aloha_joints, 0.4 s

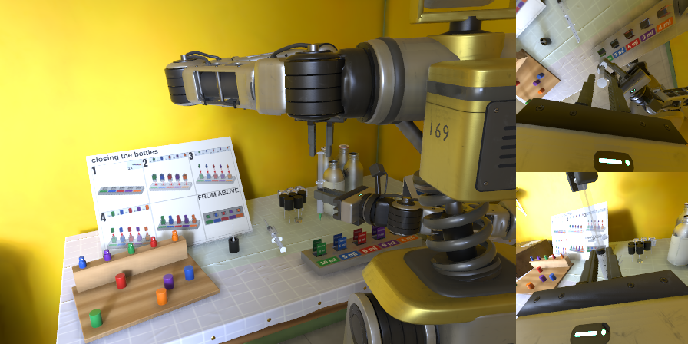R joints 13 15 -82 106 -71 -46 84, 326 132 940, 80 60 0, 60 -80 0, 15. L joints 88 45 -82 128 -87 96 -125, 331 136 1045, 0 0 -100, -47 -88 -1, 26. Torso joints 473. Base. Camera -532 367 1293, 94 -9 -31, -11 -99 -4
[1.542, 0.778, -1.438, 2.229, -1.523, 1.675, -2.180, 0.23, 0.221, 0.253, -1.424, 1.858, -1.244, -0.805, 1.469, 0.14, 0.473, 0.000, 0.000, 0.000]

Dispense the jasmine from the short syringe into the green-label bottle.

[1.484, 0.786, -1.476, 2.227, -1.596, 1.634, -2.195, 0.21, 0.211, 0.247, -1.430, 1.770, -1.331, -0.784, 1.582, 0.00, 0.474, 0.000, 0.000, 0.000]
